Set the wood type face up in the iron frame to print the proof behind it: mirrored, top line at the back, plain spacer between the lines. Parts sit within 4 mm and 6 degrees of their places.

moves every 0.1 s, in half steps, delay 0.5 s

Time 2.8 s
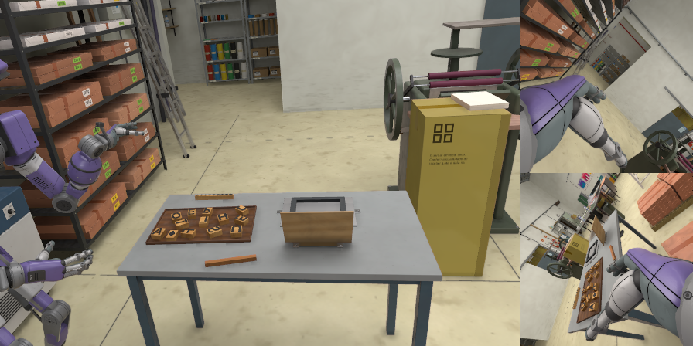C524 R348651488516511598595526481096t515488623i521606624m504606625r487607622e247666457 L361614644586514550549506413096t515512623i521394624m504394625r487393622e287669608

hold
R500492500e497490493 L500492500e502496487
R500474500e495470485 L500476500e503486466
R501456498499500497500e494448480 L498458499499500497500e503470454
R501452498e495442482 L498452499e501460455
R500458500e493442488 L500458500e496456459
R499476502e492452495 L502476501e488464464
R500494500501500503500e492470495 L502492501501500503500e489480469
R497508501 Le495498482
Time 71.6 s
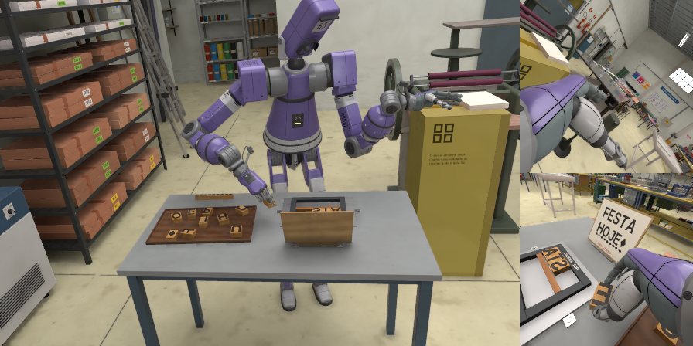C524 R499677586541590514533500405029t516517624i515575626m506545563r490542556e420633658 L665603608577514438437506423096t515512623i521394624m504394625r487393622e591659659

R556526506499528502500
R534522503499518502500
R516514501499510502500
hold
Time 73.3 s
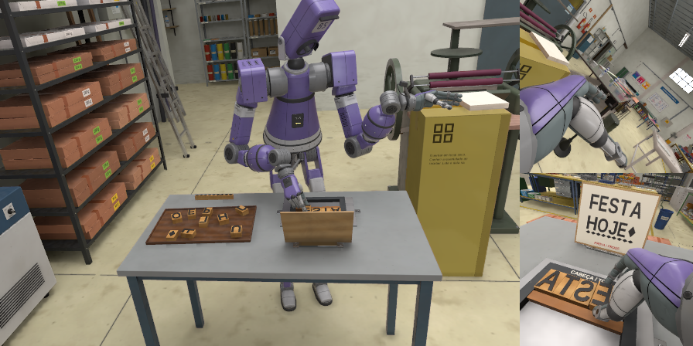C524 R525690587543590494487500401029t516517624i515575626m506545563r490542556e458660670 L665603608577514438437506423096t515512623i521394624m504394625r487393622e591659659

R500502500t500499500i500501500
Rt500498500i500502500
Rt500498500i500502500
Rt500496500i500505500m500500502r500499501
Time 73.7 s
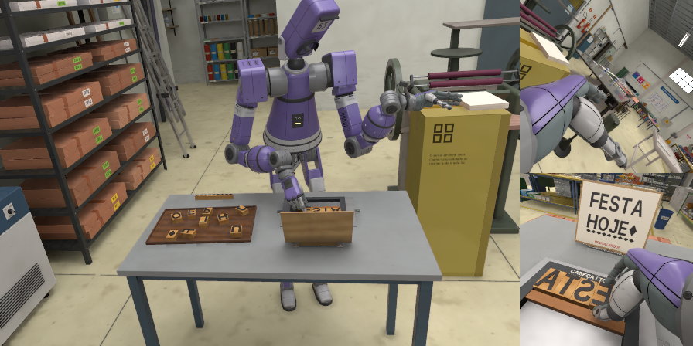C524 R526690586543590494487500401029t516516624i515576625m506545563r490542556e458660670 L665603608577514438437506423096t515512623i521394624m504394625r487393622e591659659

Rt500495500i500504500m500499506r500499505
Rt499496500m500498507r500498506
R500498500t499497500m500499507r500499506
R500486500m500500506r500499505
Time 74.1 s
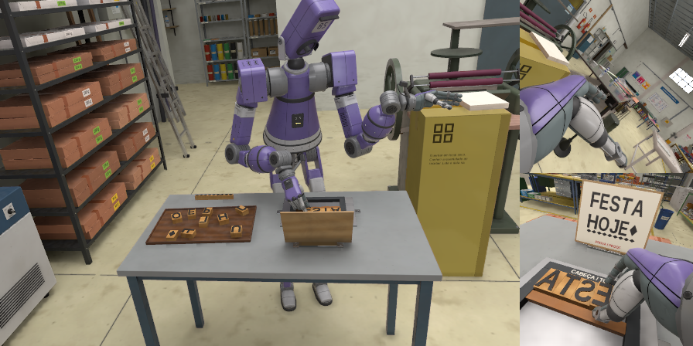C524 R526691586543590494487500401032t516514624i515578626m506545563r490542556e458660670 L665603608577514438437506423096t515512623i521394624m504394625r487393622e591659659

R498470499t499500500
R491458496500504500500t500502500
R481452492500508500500
R463456483500518500500
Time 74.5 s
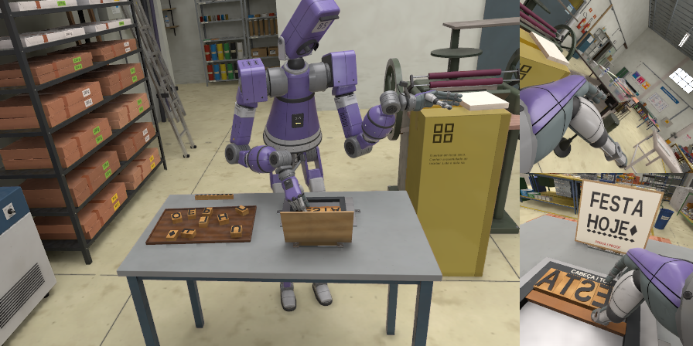C524 R526691586543590494487500401037t515510624i515582626m506543570r490540562e458660670 L665603608577514438437506423096t515512623i521394624m504394625r487393622e591659659

R443466475500526500500t500499500i500501500
R424476470501536498500t500499500
R409482467501542498500e494498506
R401488469500546500500e496498507
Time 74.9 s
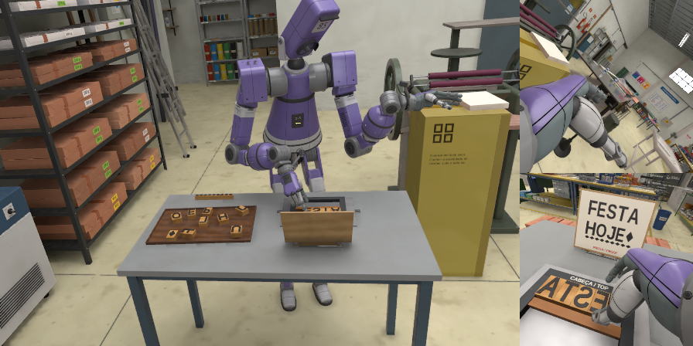C524 R524682585543590492484499401037t515511624i515582626m506544574r490540566e458660668 L665603608577514438437506423096t515512623i521394624m504394625r487393622e591659659

R398490469499548502500e498500506
R398494474498548499500
R397498476498548499500
R394500479500548500500
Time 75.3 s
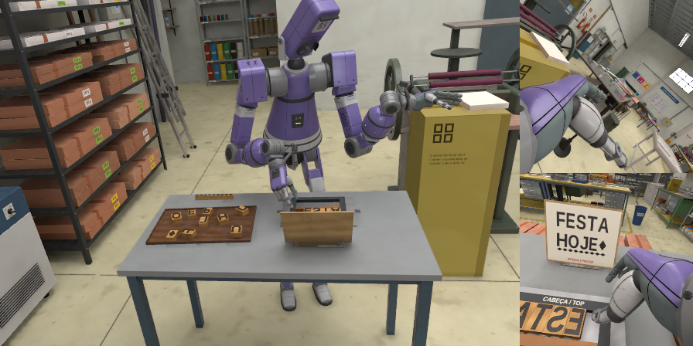C524 R505676578540589481456500410038t515510624i515583626m506544574r490540566e458660669 L665603608577514438437506423096t515512623i521394624m504394625r487393622e591659659

R393500481500548500500
R396500484499548502500e505502489
R395502489499550502500e503500485
R397502493499548502500e504500483
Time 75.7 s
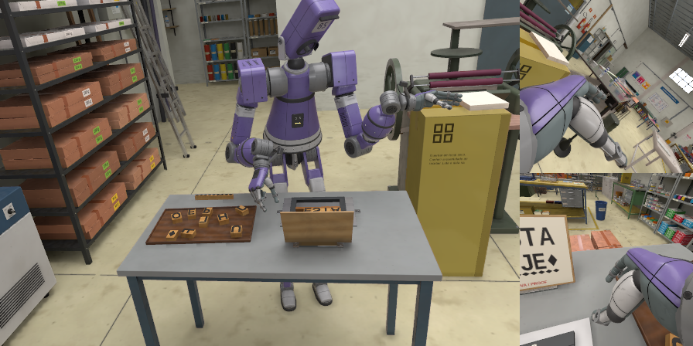C524 R486675572533589469431500428038t515510624i515583626m506544574r490540566e458660670 L665603608577514438437506423096t515512623i521394624m504394625r487393622e591659659

R396506494497546501500e505500482
R394512498499548502500e503500481
R395514501499548502500e501498477
R397518504499546502500e501498477
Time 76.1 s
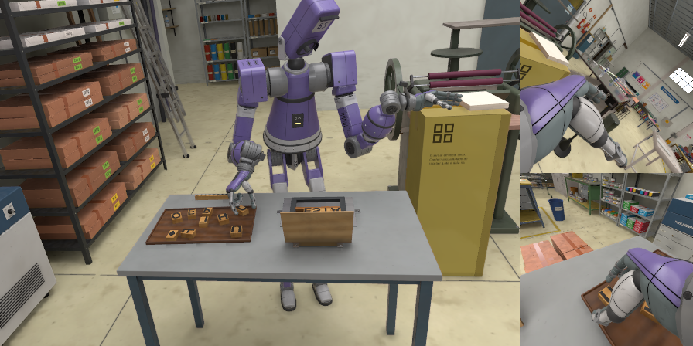C524 R462675569520589459410500457038t515510624i515583626m506544574r490540566e459661668 L665603608577514438437506423096t515512623i521394624m504394625r487393622e591659659

R402526508500544500500e501498477
R411532509500540500500e498498477
R425534509499534502500e498498482
R445532507499526502500e499498487
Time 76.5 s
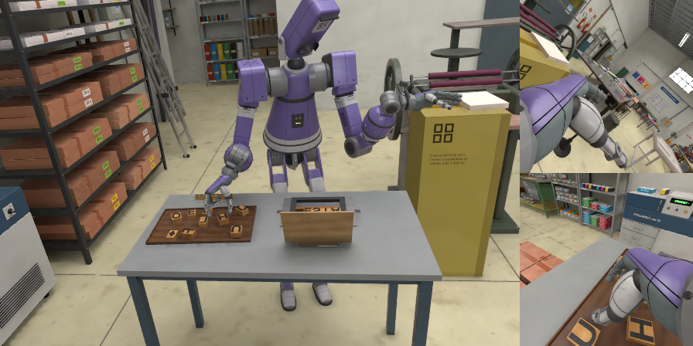C524 R436678568502588453400500495038t515510624i515583626m506544574r490540566e460660664 L665603608577514438437506423096t515512623i521394624m504394625r487393622e591659659

R463526505499518502500
R483516503
hold
hold
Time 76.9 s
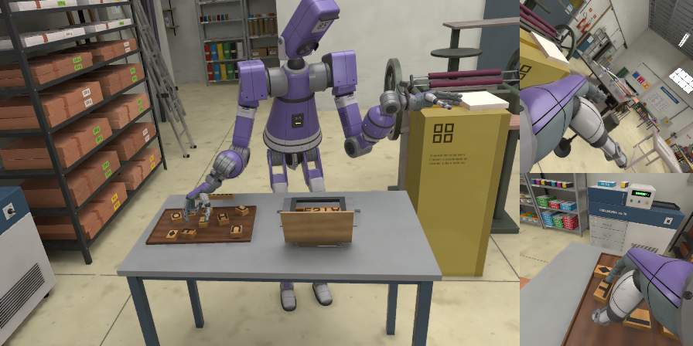C524 R419684570491588454402500520038t515510624i515583626m506544574r490540566e459660660 L665604608577514438437506423096t515512623i521394624m504394625r487393622e591659659

R500500500500500500500
R500502500
R500512500
R503522499
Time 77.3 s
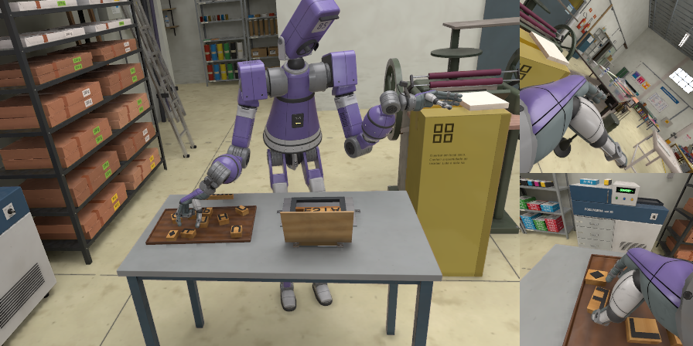C524 R414687571486588454404500528038t515510624i515583626m506544574r490540566e459660659 L665603608577514438437506423096t515512623i521394624m504394625r487393622e591659659

R502524501
R500520500t500503500i500498500
R500512500t500505500i500495500
R501506498
Rt500504500i500495500
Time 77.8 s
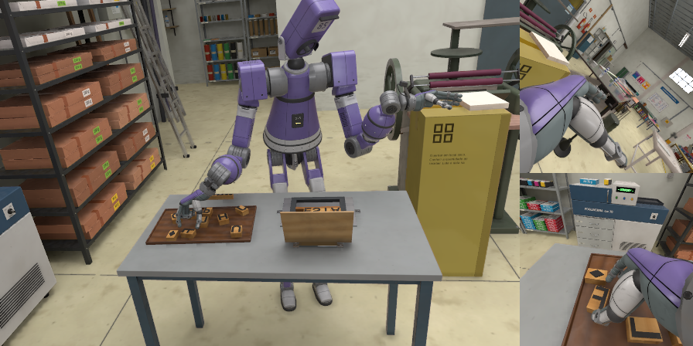C524 R414690571486588454404500528038t515510624i515583626m506544574r490540566e460660659 L665603608577514438437506423096t515512623i521394624m504394625r487393622e591659659

Rt500504500i500495500
Ri500494500
Rt500502500i500497500
Rt501507499i501493499m500500498r500500498
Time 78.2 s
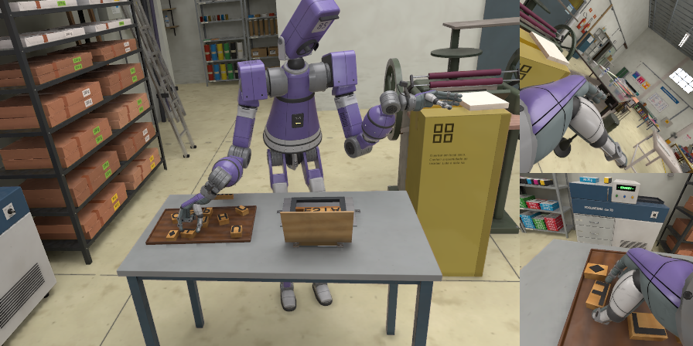C524 R414693571486588454404500528032t515515625i515578626m506544574r490540566e460660659 L665603608577514438437506423096t515512623i521394624m504394625r487393622e591659659

Rt501513498i501488498m500500497r500500497
R499498502t501513498m500500497
R499484502t500515498i501486497m500500497r500500497
R500466500m500500497r500500497
R508452498500496500500t501514498m500500497
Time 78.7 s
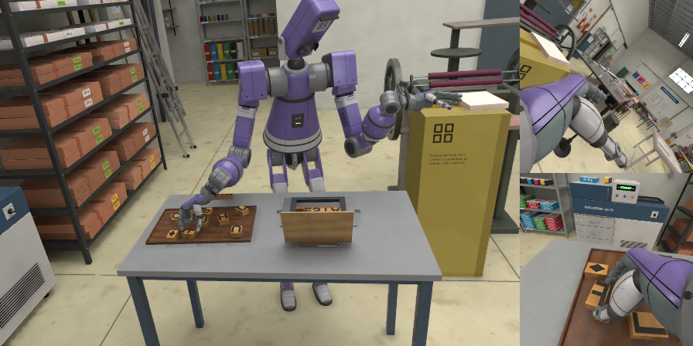C524 R414693570486588454404500528030t515515625i515576626m507544573r490540565e460660659 L665603608577514438437506423096t515512623i521394624m504394625r487393622e591659659

R518446498500492500500m500500497r500500497
R538450496500482500500e492498509
R557460494500472500500m500500497r500501497e494500517
R575472494500464500500e498502525
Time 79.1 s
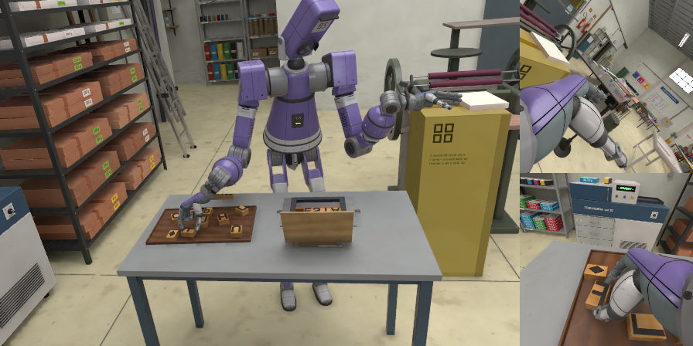C524 R414689571486588454404500528028t515516624i515575625m507544569r490540561e460660659 L665603608577514438437506423096t515512623i521394624m504394625r487393622e591659659

R587480495500458500500e499504531
R593486496500454500500m500501498r500501499e497502534
R593492501501454498500e495502533
R596494503501452498500e494500532
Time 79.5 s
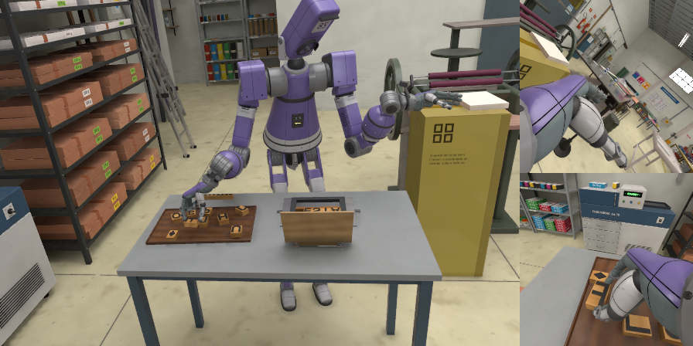C524 R422679570492588453401500515028t515516624i515575625m507544566r490540558e459660661 L665603608577514438437506423096t515512623i521394624m504394625r487393622e591659659

R595496505498452499500r499502499e490498530
R595498507498452499500e486496529
R593500511501452498500
R591500514501452498500
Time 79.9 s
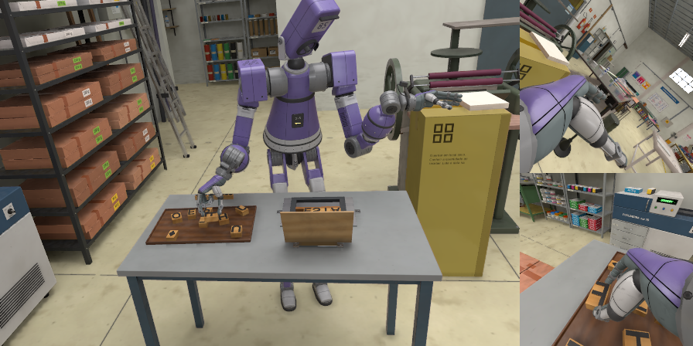C524 R442676569508588453401500483029t515516624i515575625m507545563r490542556e459660667 L665603608577514438437506423096t515512623i521394624m504394625r487393622e591659659

R592500517500452500500
R594502521498452499500
R593506522499452497500e477490509
R591508526501452498500e475490502
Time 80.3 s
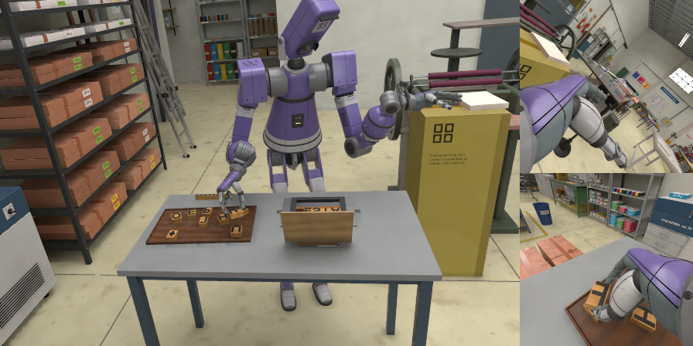C524 R466675571525588460416500446029t515516624i515575625m507545563r489544555e457660673 L665603608577514438437506423096t515512623i521394624m504394625r487393622e591659659

R591512528500452500500e479492499
R589516529500454500500
R583518530501456498500
R576522530501460498500
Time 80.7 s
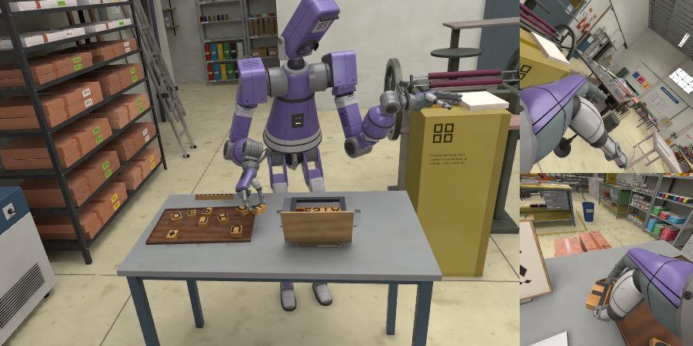C524 R486676576538588471440500420029t515516624i515575625m507545563r489544555e453658676 L665603608577514438437506423096t515512623i521394624m504394625r487393622e591659659

R564526527501466498500
R548526522500474500500
R532522514498482499500
R514512507
